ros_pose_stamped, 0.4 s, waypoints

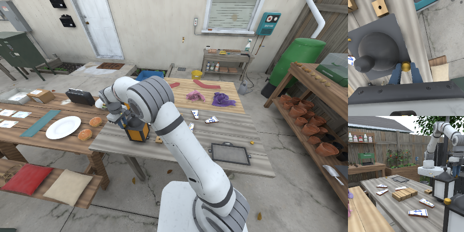R 443 502 201, 0 0 -100, -95 32 0, 23. Base. Camera 4 156 760, 69 5 -72, 7 -100 0
pose: {position: {x: 0.4433, y: 0.5018, z: 0.2007}, orientation: {x: -0.583, y: 0.812, z: -0.002, w: 0.001}}
gripper: {position: 0.0226}
base: {forward: 0.0000, left: 0.0000, turn_left: 0.000}

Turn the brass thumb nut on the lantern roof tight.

pose: {position: {x: 0.4427, y: 0.5008, z: 0.1994}, orientation: {x: -0.161, y: 0.987, z: -0.002, w: 0.000}}
gripper: {position: 0.0177}
base: {forward: 0.0001, left: 0.0000, turn_left: 0.000}
